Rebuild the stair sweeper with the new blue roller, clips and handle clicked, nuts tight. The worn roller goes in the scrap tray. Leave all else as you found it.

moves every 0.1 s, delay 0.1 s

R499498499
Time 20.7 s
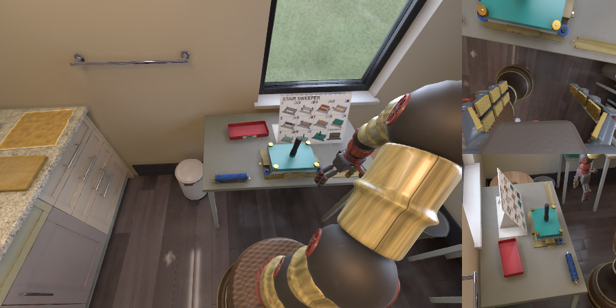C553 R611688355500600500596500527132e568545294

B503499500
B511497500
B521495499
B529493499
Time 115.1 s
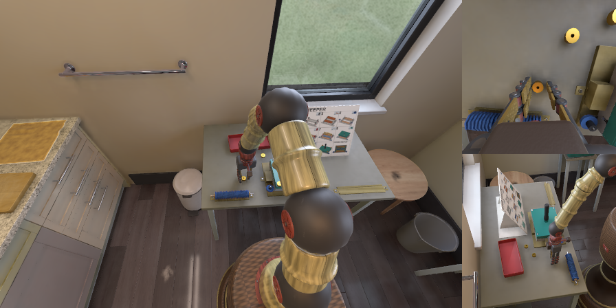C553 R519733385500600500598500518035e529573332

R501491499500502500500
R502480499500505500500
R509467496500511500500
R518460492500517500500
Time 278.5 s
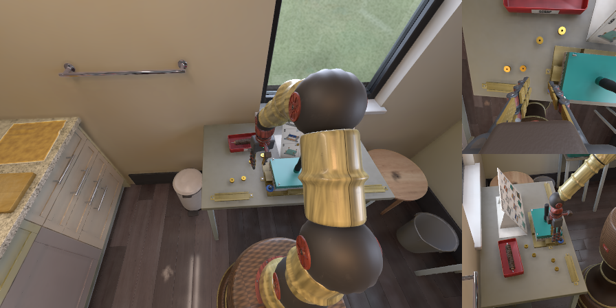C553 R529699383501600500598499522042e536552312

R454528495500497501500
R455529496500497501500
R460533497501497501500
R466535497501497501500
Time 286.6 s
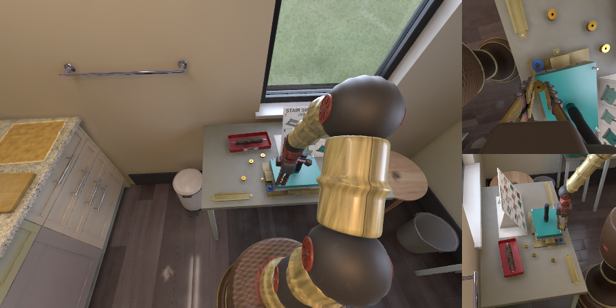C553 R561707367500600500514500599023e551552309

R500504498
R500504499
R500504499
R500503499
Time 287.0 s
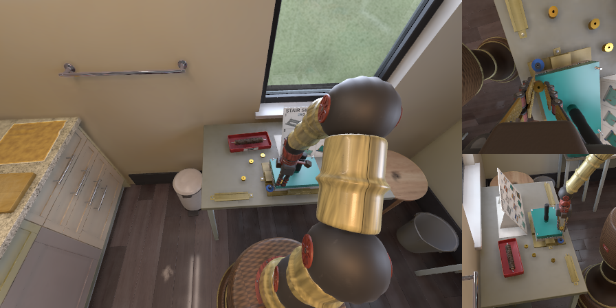C553 R561710367500600500514500599023e551553310

R500503499
R499504499
R499505499
R500504499
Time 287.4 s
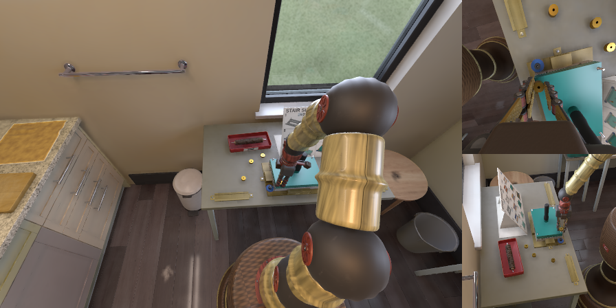C553 R561712367500600500514500599023e552555312

R500503499
R500503499
R500503499
R500498499
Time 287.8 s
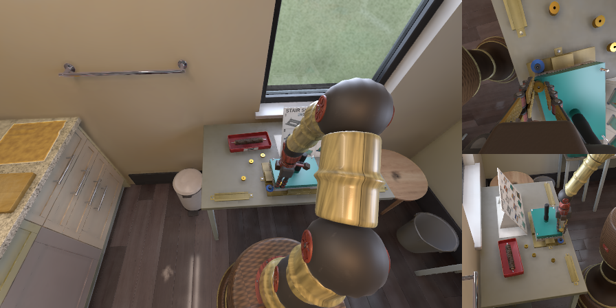C553 R561714367500600500514500599023e552556313

hold
hold
hold
hold
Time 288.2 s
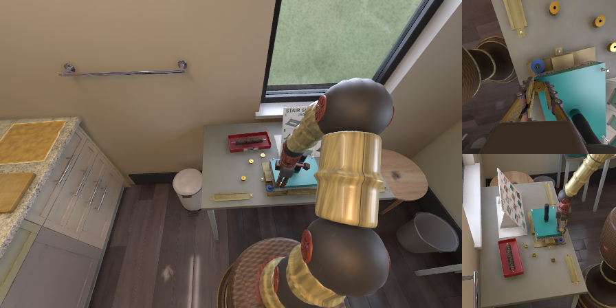C553 R561714367500600500514500599023e552555313

hold
R500499499500517500500
R500499499500534500500
R500499499500544500500
R500499499500548500500
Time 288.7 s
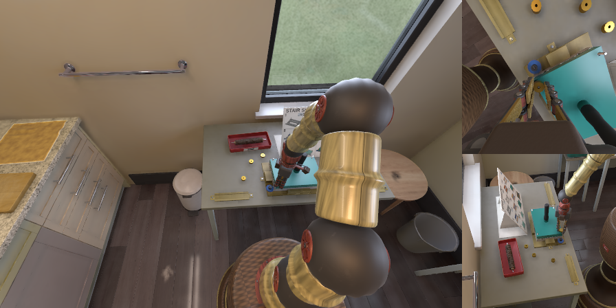C553 R561714367500600500553500585023e552555313

R500499499500550500500
R500499499501551500500
R500499499501551500500
R499499499500551500500
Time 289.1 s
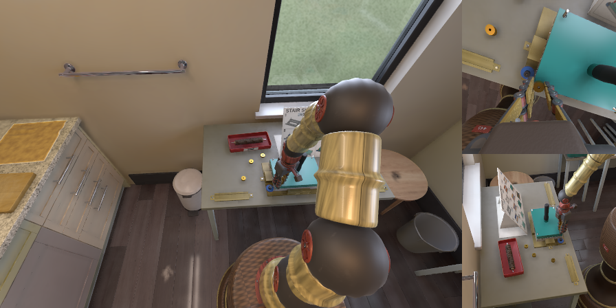C553 R561714367500600500597500525023e552555313

R499499499500551500500
R500499499500551500500
R500499499500551500500
R500499499501551500500
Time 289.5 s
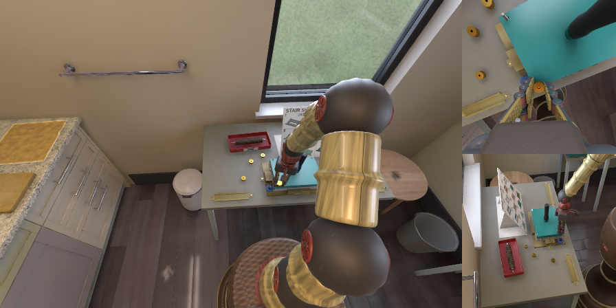C553 R561714367500600499587500451023e552556313

R500499499501551500500
R500499499500551500500
R500499500500551500500
R500499500501551500500
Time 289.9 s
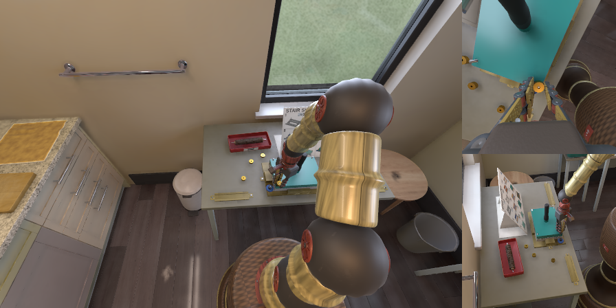C553 R561714367500600499530499405023e552556313

R500499500501551500500
R500499500500551500500
R500499500501551500500
R500499499501551500500
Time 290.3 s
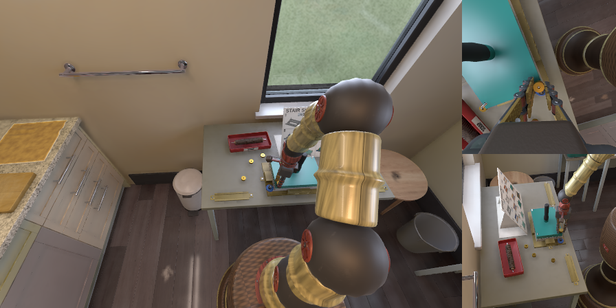C553 R561714367500600500455500410023e552556313

R500499499500551500500
R500499499500551500510
R500499499500551500500
R500499499500548500500
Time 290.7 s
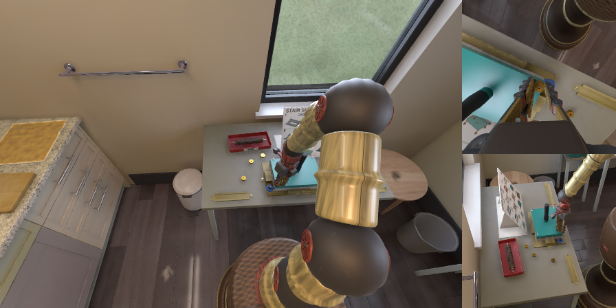C553 R561714367500600500406500466023e552556313

R501499499500530500500
R501499499500507500500
R500499499500478500500
R499498499501456500500
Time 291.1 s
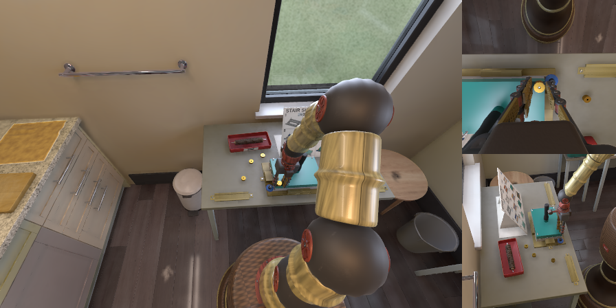C553 R561715367500600500402499478033e552556313

R499498499501446500500
R500498498500445499500
R500499498500445499500
R500499499500445500500
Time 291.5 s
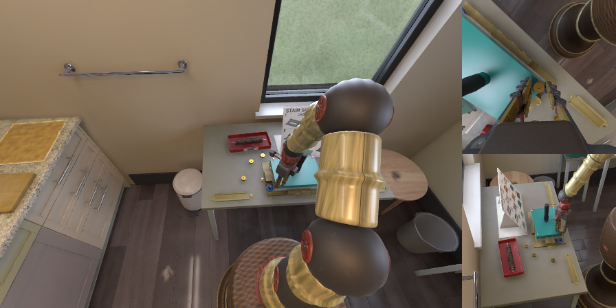C553 R561715367500600500449500414033e552556313

R500498499500445500500
R500498499500444500500
R500498499500444500500
R500499499500445500500
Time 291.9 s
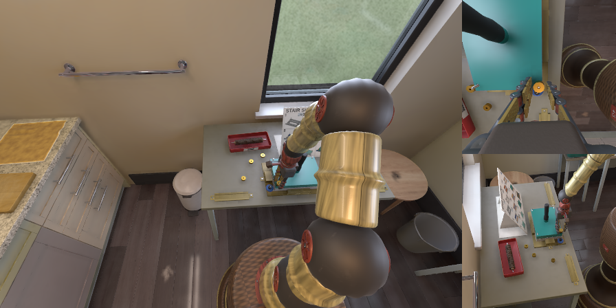C553 R561714367500600500529500404033e552556313

R500499499500445500500
R500499499500445500500
R500498499500445499500
R499498499500444499500
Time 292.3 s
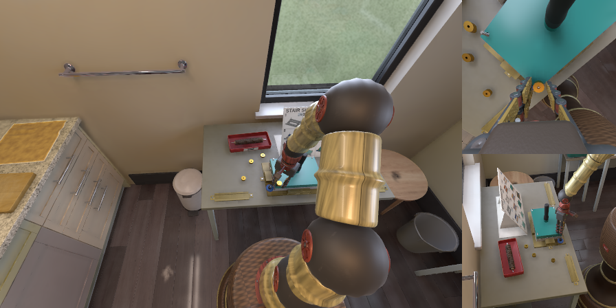C553 R561715367500600500590500456033e552556313

R499498499500444500500
R500498499500445500500
R500499499500445500500
R500499499500445500500
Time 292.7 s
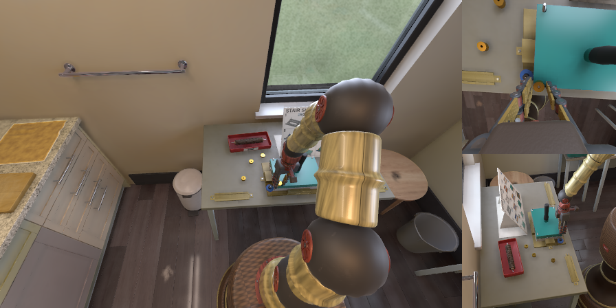C553 R561714367500600500593500537033e552556313

R500498499500445500500
R500498499500445500500
R500498499500444500500
R500499499500444500500
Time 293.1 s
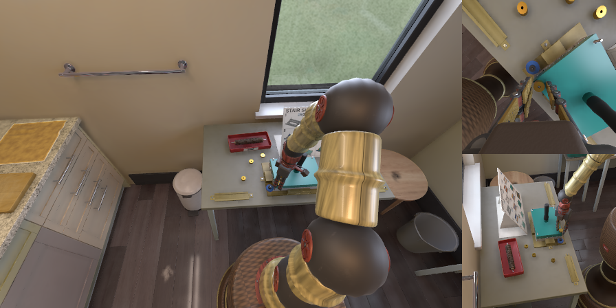C553 R561714367500600499536501593033e552556313

R500499499501445500500
R499499499501445500500
R499498499500445499500
R500498499500445499487
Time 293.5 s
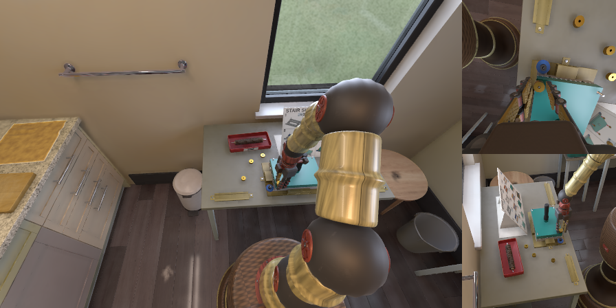C553 R561715367500600500456500590033e552556313

R500498499500445500500
R500498499500448500500
R500499499500467500500
hold
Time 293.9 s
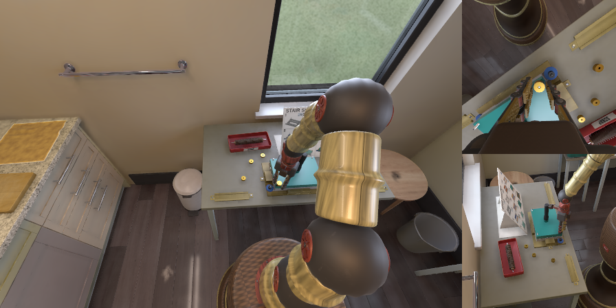C553 R561714367500600500409500541025e552556313

hold
R500498498500500500493
hold
hold
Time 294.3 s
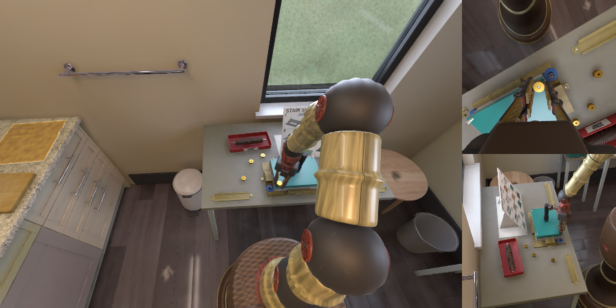C553 R561715367500600500408500539023e552555313

hold
R499498499500523500500
R499498499500546500500
R499498499500555500500
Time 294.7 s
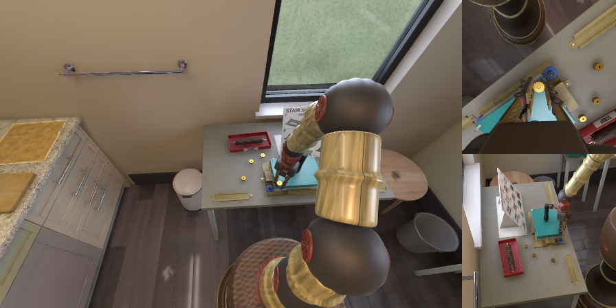C553 R561715367500600500426500567023e552556313

R500498499500555500500
R499498499500555500500
R499498499501556500500
R500498499501556500500
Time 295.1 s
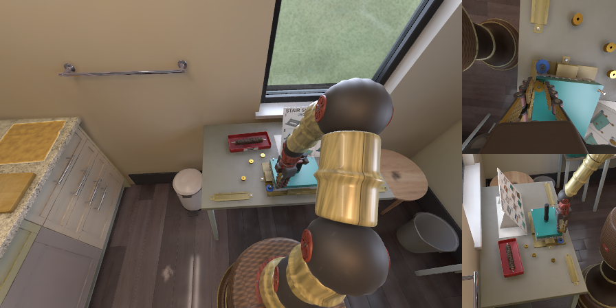C553 R561715367500600500499500600023e552556313

R500498499500555500500
R500498499500555500500
R500498499500556500500
R500498499500556500500
